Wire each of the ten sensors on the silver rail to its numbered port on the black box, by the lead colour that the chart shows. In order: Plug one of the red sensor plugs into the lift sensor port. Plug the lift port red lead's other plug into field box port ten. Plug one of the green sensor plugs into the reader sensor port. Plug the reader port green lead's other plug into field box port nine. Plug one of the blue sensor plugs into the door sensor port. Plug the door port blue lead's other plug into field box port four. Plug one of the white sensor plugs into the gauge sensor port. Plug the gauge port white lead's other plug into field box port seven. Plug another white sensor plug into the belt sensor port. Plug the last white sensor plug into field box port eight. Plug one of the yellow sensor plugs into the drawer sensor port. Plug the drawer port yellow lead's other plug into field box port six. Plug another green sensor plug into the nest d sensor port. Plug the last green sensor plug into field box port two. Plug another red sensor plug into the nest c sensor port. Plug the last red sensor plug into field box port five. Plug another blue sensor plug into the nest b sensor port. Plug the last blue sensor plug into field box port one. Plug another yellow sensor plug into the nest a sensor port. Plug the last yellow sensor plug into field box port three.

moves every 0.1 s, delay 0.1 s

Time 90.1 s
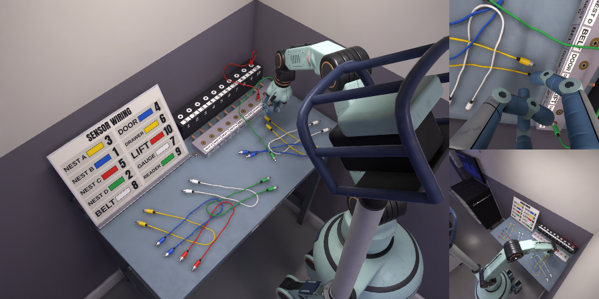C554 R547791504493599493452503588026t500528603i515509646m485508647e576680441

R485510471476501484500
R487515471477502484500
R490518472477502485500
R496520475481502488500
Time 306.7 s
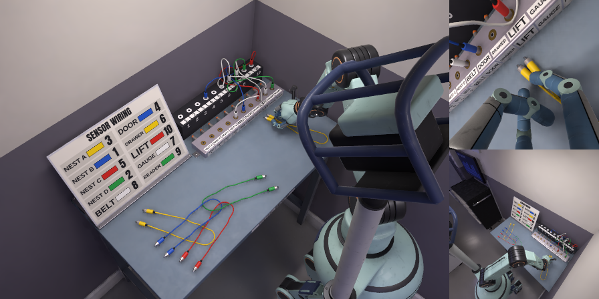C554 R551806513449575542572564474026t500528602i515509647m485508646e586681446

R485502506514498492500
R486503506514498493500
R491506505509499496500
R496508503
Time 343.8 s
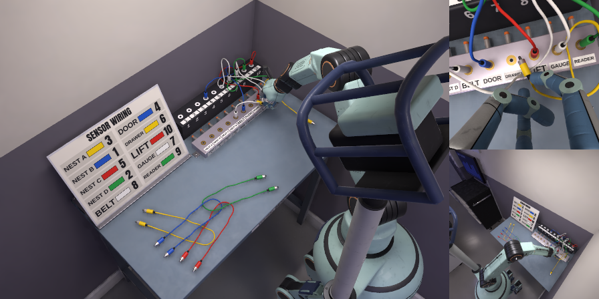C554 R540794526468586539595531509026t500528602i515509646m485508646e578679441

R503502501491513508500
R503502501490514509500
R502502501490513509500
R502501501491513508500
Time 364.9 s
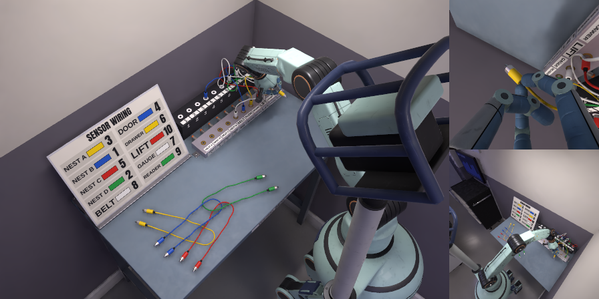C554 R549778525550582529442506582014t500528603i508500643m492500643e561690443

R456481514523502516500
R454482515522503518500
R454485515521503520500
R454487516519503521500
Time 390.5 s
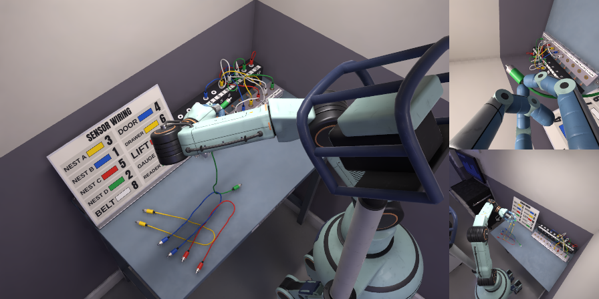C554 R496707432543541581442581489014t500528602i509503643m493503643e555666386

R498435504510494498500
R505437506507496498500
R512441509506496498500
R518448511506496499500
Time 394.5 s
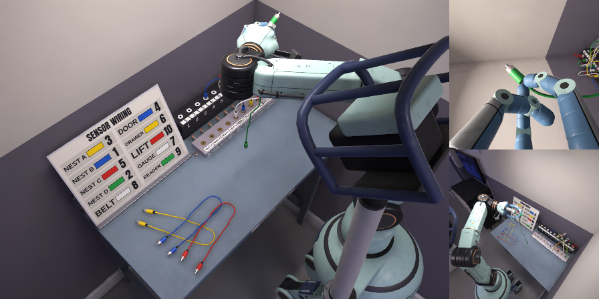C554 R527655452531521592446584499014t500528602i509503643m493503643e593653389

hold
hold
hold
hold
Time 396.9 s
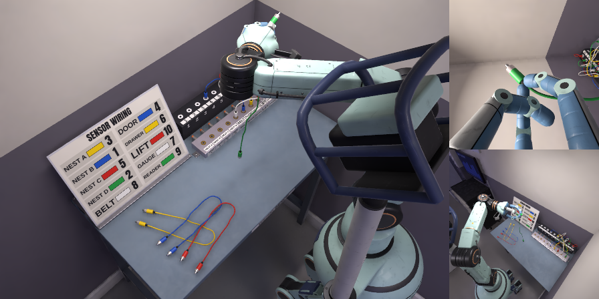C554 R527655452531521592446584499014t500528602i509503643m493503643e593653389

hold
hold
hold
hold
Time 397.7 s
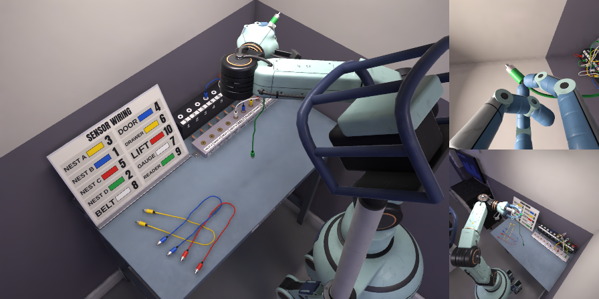C554 R527655452531521592446584499014t500528602i509503643m493503643e593653389

hold
hold
hold
hold
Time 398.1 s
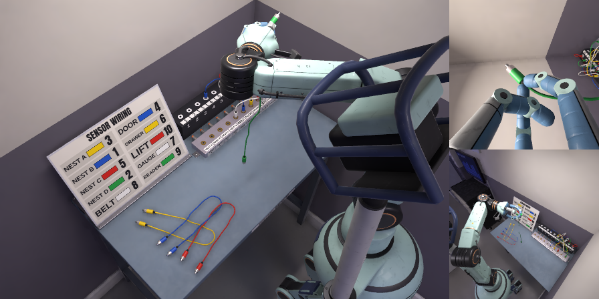C554 R527655452531521592446584499014t500528602i509503643m493503643e593653389

hold
hold
hold
hold
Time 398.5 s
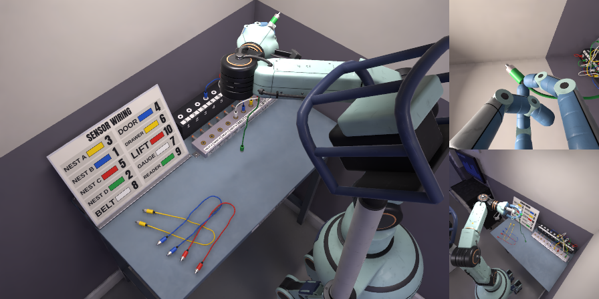C554 R527655452531521592446584499014t500528602i509503643m493503643e593653389

hold
hold
R500512500
R501526500500500502500
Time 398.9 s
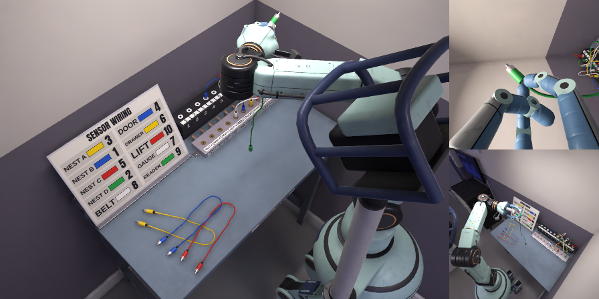C554 R527655452531521592446584499014t500528602i509503643m493503643e593653389

R501535501500504511500
R500540501499508520500
R499549501499509524500
R499556502498509525500
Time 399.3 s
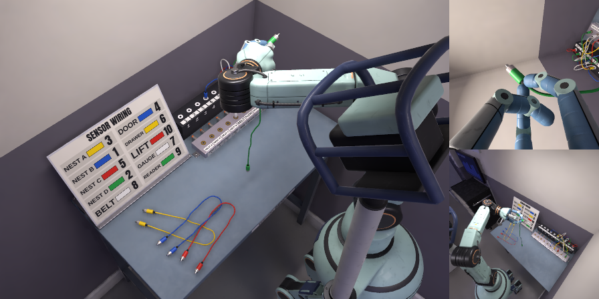C554 R527672452533528590430572503014t500528602i509503643m493503643e593653389

R499561505498510527500
R498563508498510527500
R495563511498510527500
R494561515499510528500
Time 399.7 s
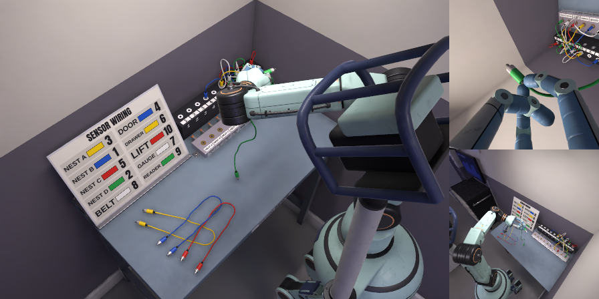C554 R526699455532543585409540514014t500528602i509503643m493503643e590653389

R493558519499510528500
R492554521498509527500
R490552526498509527500
R488549530499509528500
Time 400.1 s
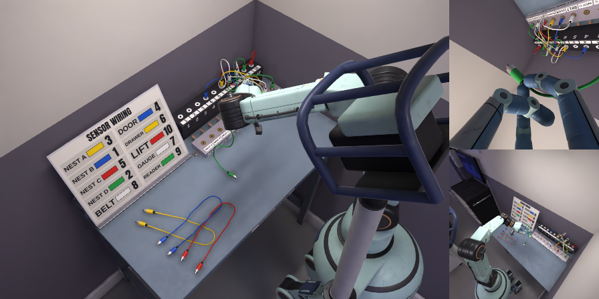C554 R522725464524556579404501528014t500528602i509503643m493503643e584654392

R486547533499509528500
R485545535499509527500
R484544537499509527500
R484544537499509528500
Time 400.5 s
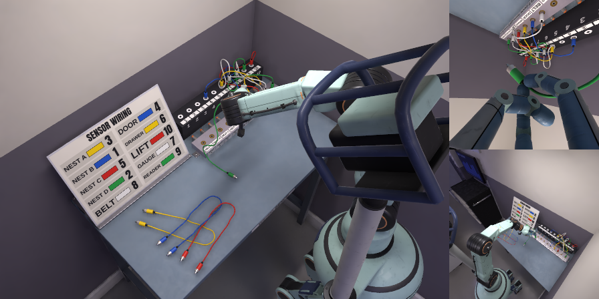C554 R515747478512565575417465543014t500528602i509503643m493503643e575658398

R486545535500509528500
R487547533500508527500
R488548529500508527500
R489546525500508526500
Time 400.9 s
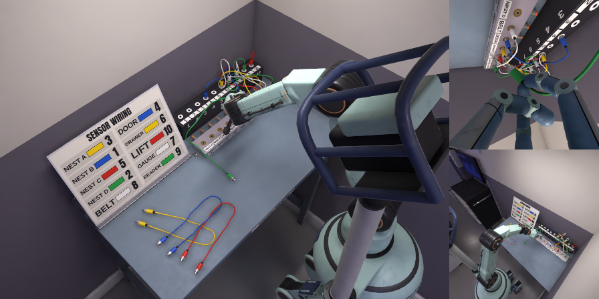C554 R509767493496567574445437554014t500528602i509503643m493503643e565665409

R491542521500507523500
R492537517500506519500
R493530513500505517500
R494522510501504516500
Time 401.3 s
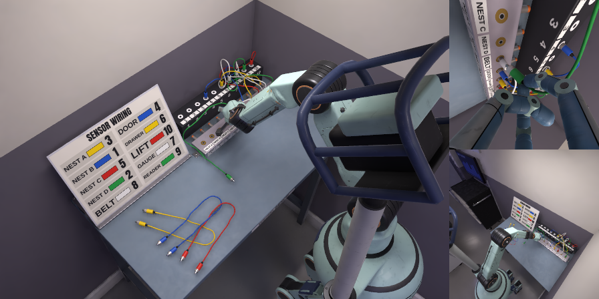C554 R505784501484566574471425560014t500528602i509503643m493503643e557675420

R496514507501502511500
R497507504
R499502502
hold
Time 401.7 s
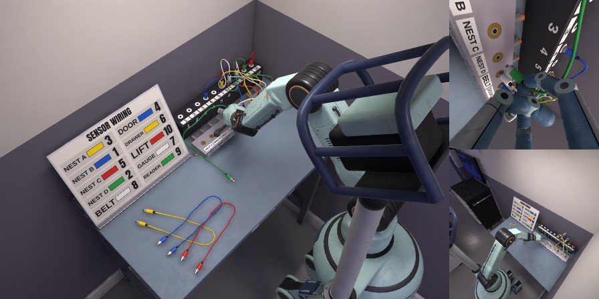C554 R503791504478563575485422561014t500528602i509503643m493503643e554680425

R500500500500500500500
hold
hold
hold
hold
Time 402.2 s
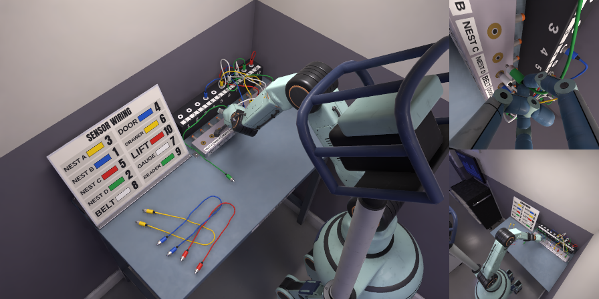C554 R504791504478562575485422561014t500528602i509503643m493503643e554680425

Rt500500499i484493489m514493490
Rt500500498m516492489
Rm516493489
Ri485498491m515497490
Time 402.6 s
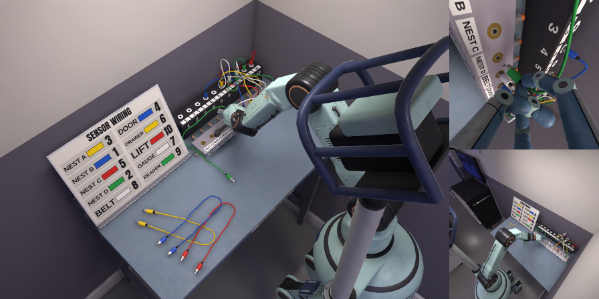C554 R503791504478562575485422561013t500528601i509499642m493499642e554680425

Ri485500492m515499492
Rt500500501
Rt500500502m514499492
hold
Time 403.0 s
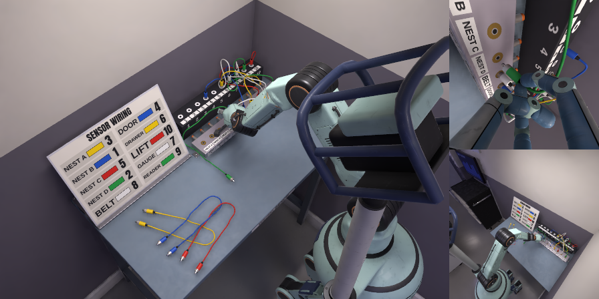C554 R503791504478562575485422561013t500528601i509498642m493498642e554680425

hold
R500504501501500500500
R500508502502500500500
R500509502503500501500
R499506501
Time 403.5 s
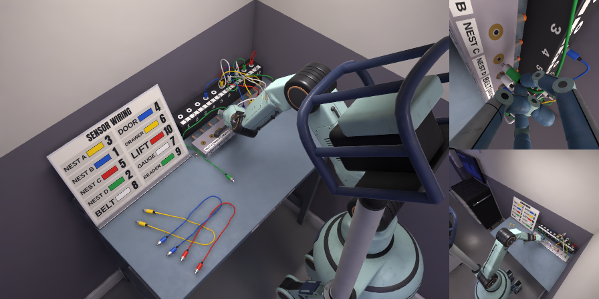C554 R504793505478562576485421560014t500528602i509498642m493498642e553682426

hold
R500501500
hold
hold
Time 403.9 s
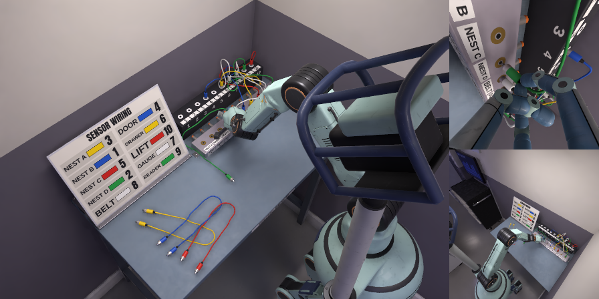C554 R503795505477560577486420558014t500528602i509498641m493498642e552683427

R500501500502500499500
R501503500503500499500
R500504500
R500504500
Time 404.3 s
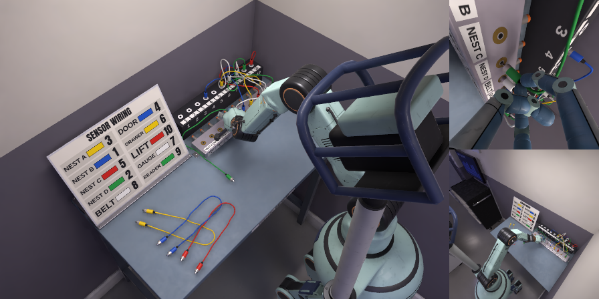C554 R504796505478558578485419556013t500528602i509498641m493498642e551684427

hold
hold
hold
R500503500
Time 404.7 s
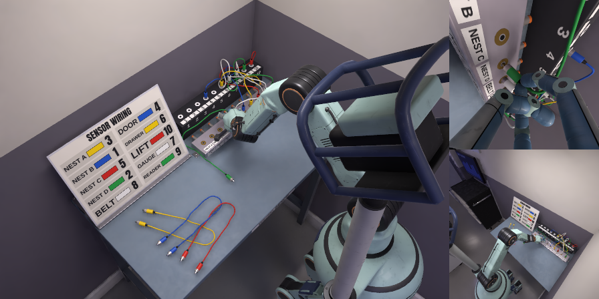C554 R504796505478558578485418556013t500528602i509499642m493499642e551685428

R500505500
R500506500
R500506499
R500507499
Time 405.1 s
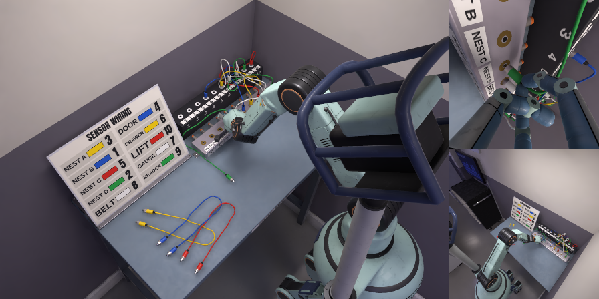C554 R504797505477558578486418556013t500528602i509501642m493501642e550685428

R500508499
R500509500
R500510500
R500511499
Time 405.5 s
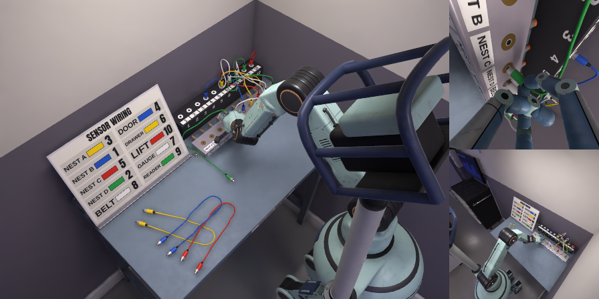C554 R504799505477557579486418556015t500528602i508505643m493504643e550686429

R500512499t500500499
R501512499
R501513499
R501514499t500500501
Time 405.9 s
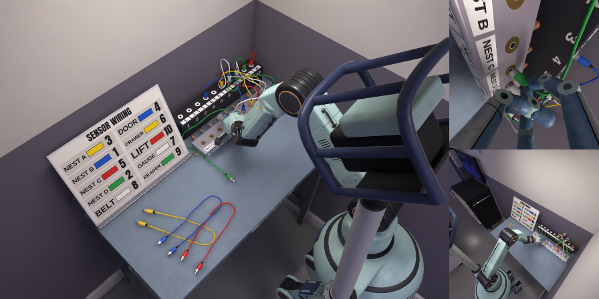C554 R504800504477557579486418555019t500528601i509509643m493509643e549688429

R500514500
R500513500
hold
hold
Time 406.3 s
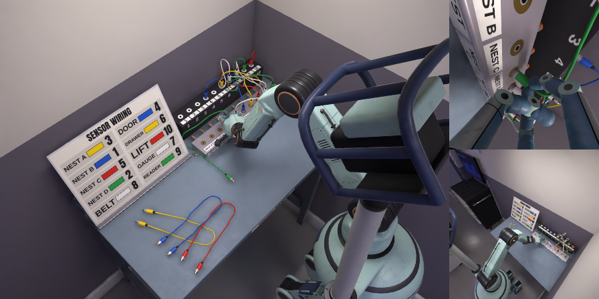C554 R504801503477556579486417554020t500528603i509511643m493510644e548689429

hold
hold
R500511502
R500508502
R500503503
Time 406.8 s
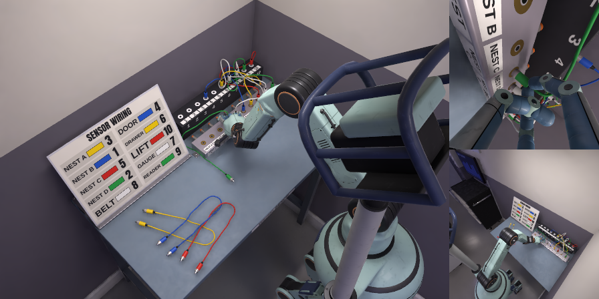C554 R504801503477556579486417554020t500528602i509510643m493510644e548689429

R499497504
R499493503
R500493502
R500495501i485497491m515496491
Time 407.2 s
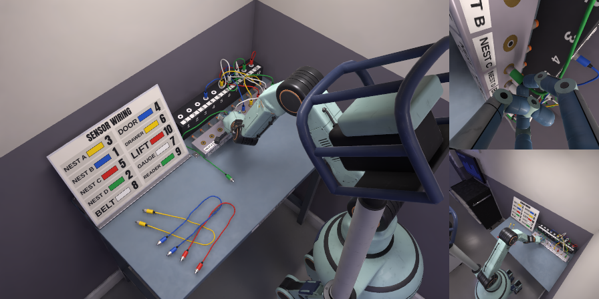C554 R504799505478558578485418556014t500528603i509501642m492501642e550687429

R500496501t500500498i485499492m514499492
Rm514500493
Ri487501494
hold
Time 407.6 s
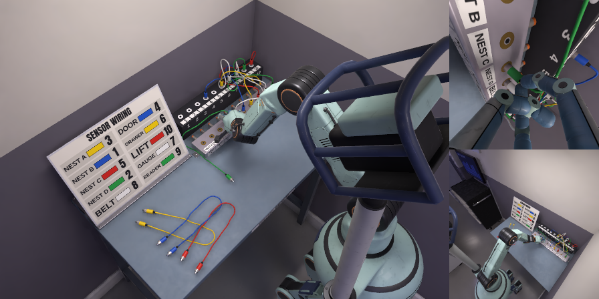C554 R504798505478558578485419556012t500528601i507499641m494499641e550686428

Ri507504502m493504502
Rt500500501i509505500m491505500
Ri508505499m492505499
Rt500500502i510507502m490507502
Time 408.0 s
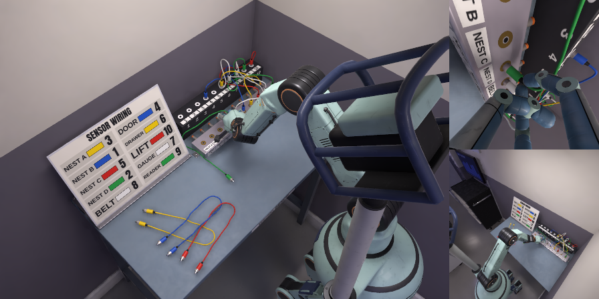C554 R504798505478558578485418556019t500528601i512503641m489502642e550686428

Ri504505504m495505504
Ri500503504m499504504
Rt500500498i497501503m502502503
hold
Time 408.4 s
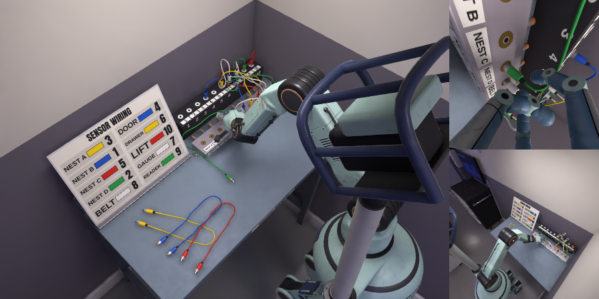C554 R504798505478558578485419556028t500528603i517508645m483508645e550686428

hold
Ri499500501
hold
Rt500500501
Rt500500502
R500499498
R503495489
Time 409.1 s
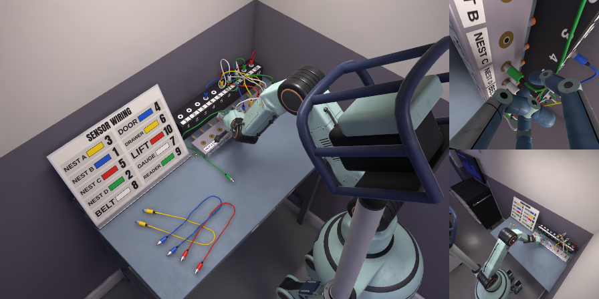C554 R504798505478558578485419556026t500528601i515508647m485508646e550686428

R506490478499500499500
R506487470492498495500
R504487468485497491500
R501491474483496490500
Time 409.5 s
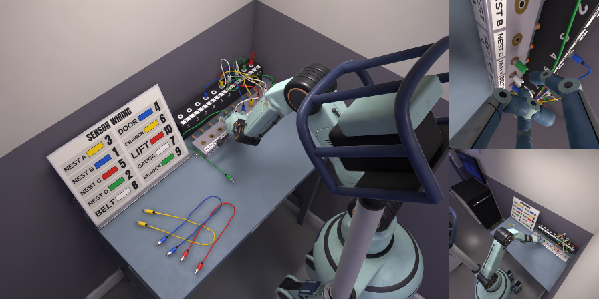C554 R506793495479565573480424562026t500528602i515508647m485508646e553679423

R496494480484496491500
R494496484484496492500
R493497485484496492500
R492497486485496492500
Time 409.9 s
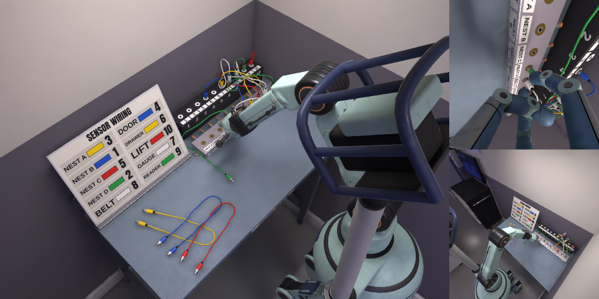C554 R505791485485582555467443576026t500528602i515508647m485508646e558673418

R492498486485496492500
R491500484482496490500
R488501481478495488500
R486501479475494488500
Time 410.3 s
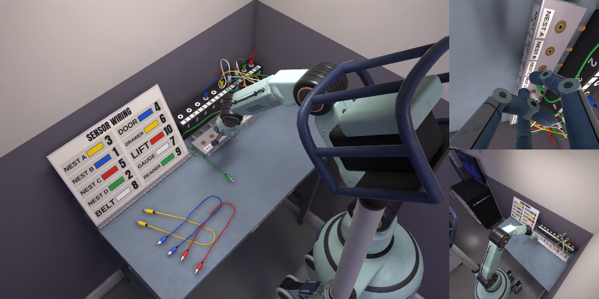C554 R502791478496594533456468584026t500528602i515508647m485508646e557673418

R486503479475493487500
R487504481476494487500
R487506481476494487500
R489508481476494487500
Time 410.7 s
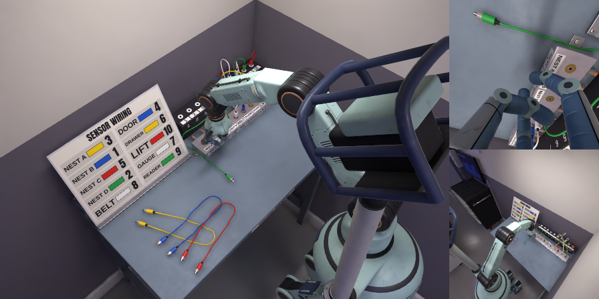C554 R496792468513599499446508584026t500528602i515508647m485508646e549683424

R491510482476494487500
R493513482476494487500
R496516482476494486500
R501519484480495488500
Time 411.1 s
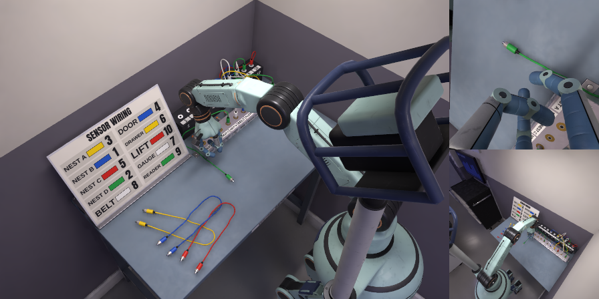C554 R493796459533588467444546568026t500528602i515508647m485508646e538703431

R506520486485497491500
R509518489492498495500
R509515492497499498500
R506508495
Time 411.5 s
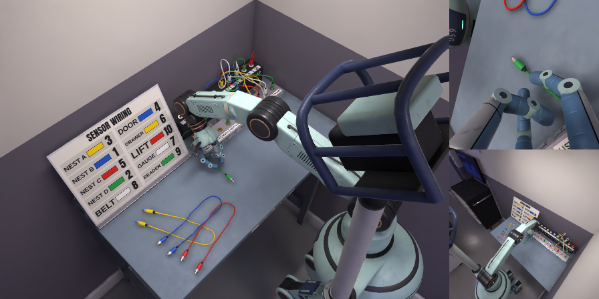C554 R496804453544577454446564555026t500528602i515508647m485508646e532720435

R502503498
hold
hold
R503503498500501500500
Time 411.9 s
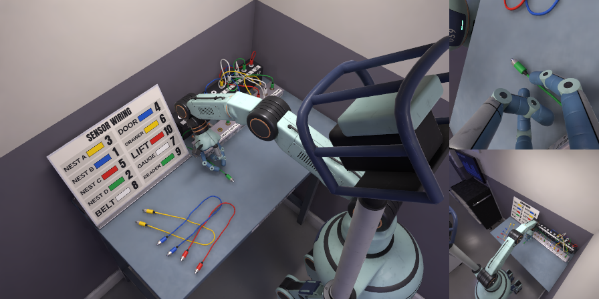C554 R497805452545577454447564555026t500528602i515508647m485508646e532720435

R505506496
R507508495500501500500
R507508495500501500500
R506509495
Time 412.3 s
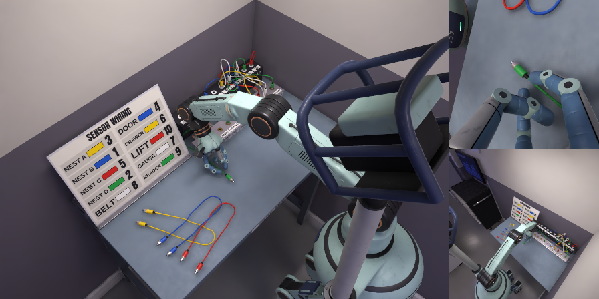C554 R499807450544577453447564556026t500528602i515508647m485508646e533718435

R505509495
R504508496
R502507498
R501507499
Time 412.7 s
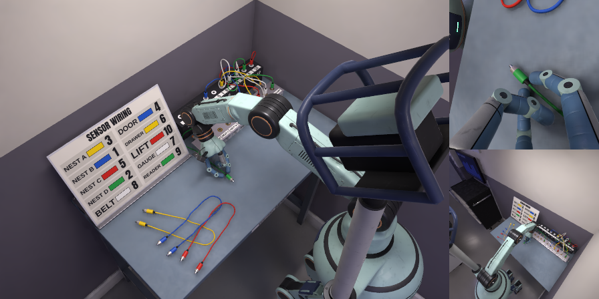C554 R501811448544577453448564556026t500528602i515508647m485508646e533717434

R500507499i500502500m500501501
R500506499i501505501m499504502
R501505499i502510503m498508504
Ri504514504m498513504
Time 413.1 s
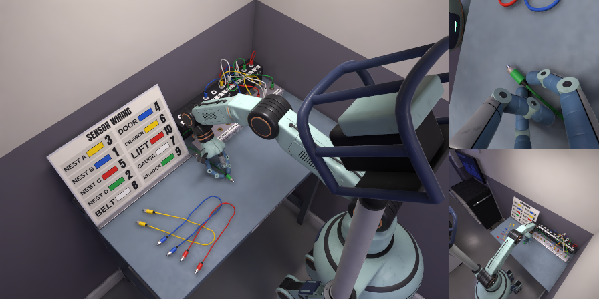C554 R501813448544577453448564556022t500528602i514504645m486504645e533718435

Ri505518505m498516505
Ri491505501m511504500
Ri481495489m518494489
hold
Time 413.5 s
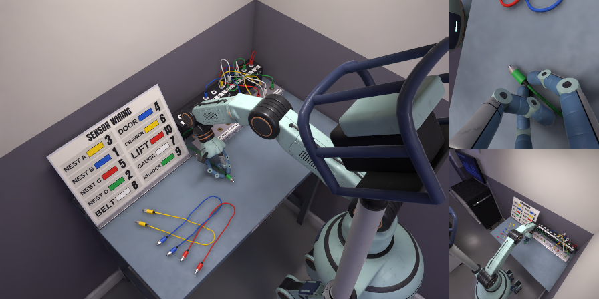C554 R501812448544577453448564556019t500528602i512505646m490505646e533718434

Ri488498493m511497493
Ri490502496m511501495
Ri491503497
Rt500500499
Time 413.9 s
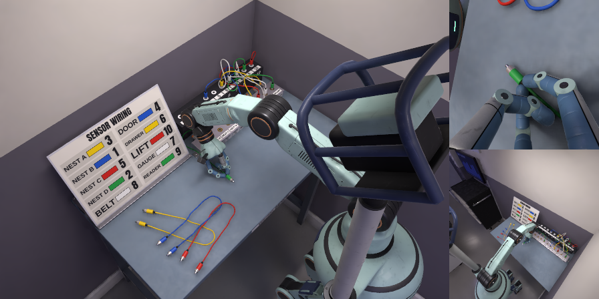C554 R501813448544577453448564556014t500528603i509502643m492502643e533719435

hold
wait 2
R500487500
R499473500502500499500
R497464503512500500500
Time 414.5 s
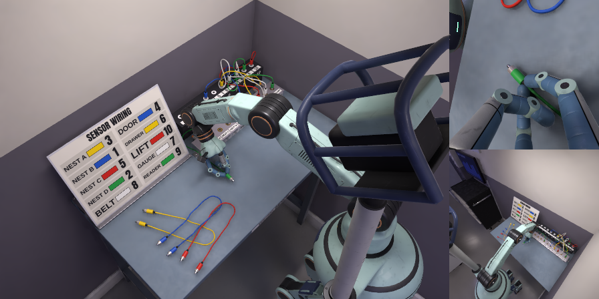C554 R501810448544577453448564556015t500528602i509504643m492504643e533717434

R495463508522499500500
R492464513527498501500
R488468518529499503500
R486470523529500506500
